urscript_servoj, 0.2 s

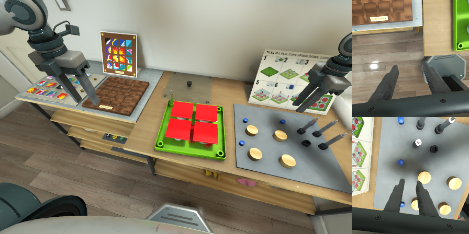R joints 86 58 -76 90 -92 100 -57, 625 -438 169, 0 1 -100, -100 1 0, 30. L joints 138 71 -122 127 110 -92 52, 431 388 257, 0 0 -100, 0 -100 0, 60. Torso joints 665. Base. Camera 131 13 586, 64 11 -76, 17 -99 0
servoj([1.5047, 1.0150, -1.3349, 1.5779, -1.6006, 1.7470, -1.0000]) # right
rq_move(196) # right
servoj([2.4073, 1.2351, -2.1345, 2.2113, 1.9118, -1.6075, 0.9056]) # left
rq_move(135) # left
set_torso([0.665])
set_base([0.000, 0.000, 0.0000])

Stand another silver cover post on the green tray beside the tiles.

servoj([1.5159, 1.1003, -1.3549, 1.4884, -1.6098, 1.7349, -1.1733]) # right
servoj([2.4063, 1.2345, -2.1351, 2.2114, 1.9105, -1.6070, 0.9059]) # left
set_base([0.000, 0.000, 0.0003])
